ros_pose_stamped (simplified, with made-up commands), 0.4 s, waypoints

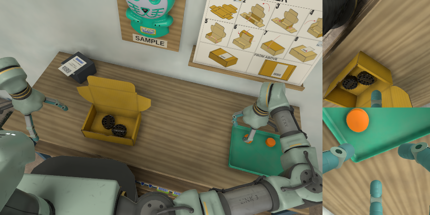R 422 -559 101, 0 1 -100, -41 91 1, 62, tips 0 -39 146, 34 20 147, -34 19 146. L 368 213 176, 0 0 -100, 44 90 0, 142, tips 0 82 147, 70 -41 147, -71 -41 147. Base. Camera -11 -214 884, 54 0 -84, 6 -100 4
right_pose: {position: {x: 0.4222, y: -0.5590, z: 0.1009}, orientation: {x: 0.209, y: -0.978, z: -0.007, w: 0.001}}
right_gripper: {position: 0.0621}
right_thumb: {thumb_x: 0.0000, thumb_y: -0.0392, thumb_z: 0.1464}
right_index: {index_x: 0.0338, index_y: 0.0197, index_z: 0.1466}
right_middle: {middle_x: -0.0338, middle_y: 0.0192, middle_z: 0.1465}
left_pose: {position: {x: 0.3684, y: 0.2128, z: 0.1758}, orientation: {x: 0.227, y: 0.974, z: -0.001, w: 0.002}}
left_gripper: {position: 0.1421}
left_thumb: {thumb_x: 0.0000, thumb_y: 0.0818, thumb_z: 0.1466}
left_index: {index_x: 0.0705, index_y: -0.0408, index_z: 0.1468}
left_middle: {middle_x: -0.0711, middle_y: -0.0408, middle_z: 0.1467}
base: {forward: 0.0000, left: 0.0000, turn_left: 0.000}

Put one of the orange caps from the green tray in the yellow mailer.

right_pose: {position: {x: 0.4257, y: -0.6075, z: 0.0850}, orientation: {x: 0.174, y: -0.985, z: -0.002, w: 0.000}}
right_gripper: {position: 0.0624}
right_thumb: {thumb_x: 0.0000, thumb_y: -0.0384, thumb_z: 0.1463}
right_index: {index_x: 0.0340, index_y: 0.0199, index_z: 0.1466}
right_middle: {middle_x: -0.0340, middle_y: 0.0192, middle_z: 0.1465}
left_pose: {position: {x: 0.3683, y: 0.2127, z: 0.1758}, orientation: {x: 0.227, y: 0.974, z: -0.001, w: 0.002}}
left_gripper: {position: 0.1416}
left_thumb: {thumb_x: 0.0000, thumb_y: 0.0819, thumb_z: 0.1461}
left_index: {index_x: 0.0708, index_y: -0.0410, index_z: 0.1467}
left_middle: {middle_x: -0.0714, middle_y: -0.0409, middle_z: 0.1466}
